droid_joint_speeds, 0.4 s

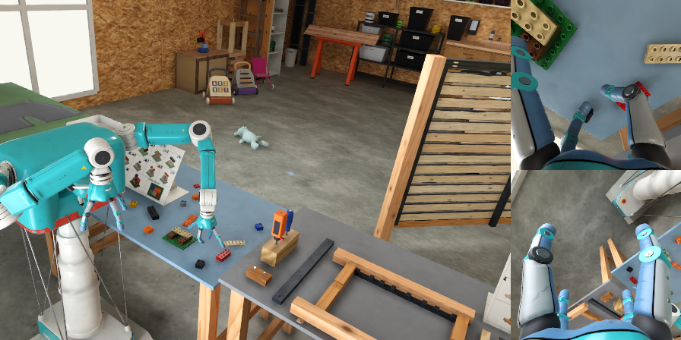R joints 96 45 -51 87 102 -115 -23, 459 -155 422, 0 0 -100, 0 100 0, 126, tips 0 -73 123, 72 0 123, 0 72 123, -72 0 123. L joints 91 59 -117 95 -80 50 137, 469 320 73, -1 1 -100, 1 100 1, 23, tips 0 18 123, 96 0 108, 0 -18 123, -96 0 108. Torso joints 433. Base. Camera 1330 -760 1129, -46 76 -45, 82 56 10

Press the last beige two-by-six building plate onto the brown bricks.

[0.00, 0.00, 0.00, 0.00, 0.00, 0.00, 0.00, 0.00, 0.000, 0.000, 0.000, 0.000, 0.000, 0.000, 0.000, 0.000, 0.000, 0.000, 0.000, 0.000, -0.06, 0.11, 0.04, -0.26, 0.20, 0.06, 0.15, 0.81, 0.000, 0.000, 0.000, 0.000, 0.000, 0.000, 0.000, 0.000, 0.000, 0.000, 0.000, 0.000, 0.000, 0.000, 0.000, 0.000]
